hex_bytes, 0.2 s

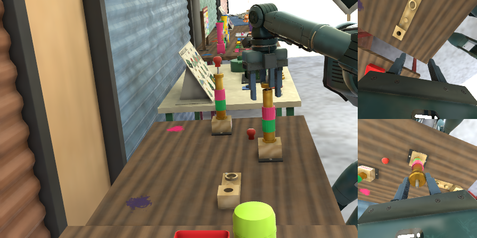R 272 348 1488, 1 100 1, 37 1 -93, 42. L 208 304 1167, -1 100 0, 99 1 17, 58. Base. Camera 1339, -3 29 96, 100 10 0

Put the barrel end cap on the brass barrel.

7FF801831800800800B6A800800800800800800785800800800
